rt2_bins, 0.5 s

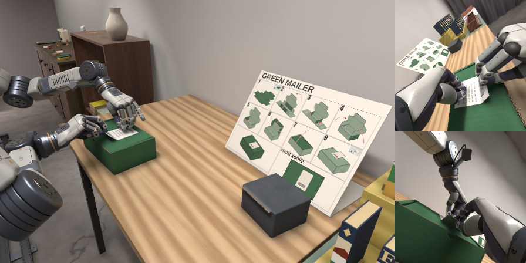R 465 -90 903, 87 -6 -50, 50 -3 87, 0, tips 16 45 122, 23 56 125, 6 57 124, -10 43 56, -22 42 51. L 543 -87 895, 5 -21 -98, -27 94 -21, 0, tips 15 -42 124, 21 -51 126, 4 -50 125, -13 -51 122, -28 -104 102. Base. Camera 209 -900 1293, 56 70 -44, 78 -63 0

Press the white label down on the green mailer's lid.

0 131 128 134 128 128 128 255 127 120 130 129 134 130 128 133 130 128 128 128 128 128 128 128 128 127 128 128 128 255 130 115 122 127 135 124 128 132 126 128 128 128 128 128 128 128 128 128
